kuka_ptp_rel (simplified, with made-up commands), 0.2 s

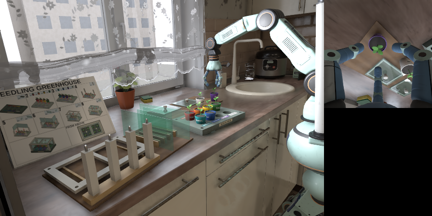R joints 2 30 77 0 68 -105, 565 -22 122, -1 0 -100, -22 97 0, 63, tips 0 -40 146, 34 20 146, -34 20 146. Torso joints 304. Base. Camera -251 1159 397, 72 -63 -28, -67 -74 -7

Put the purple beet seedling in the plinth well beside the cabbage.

PTP_REL {A1 0.22, A2 0.68, A3 1.59, A4 0.52, A5 -2.51, A6 -0.46}
GRIP(63.6)
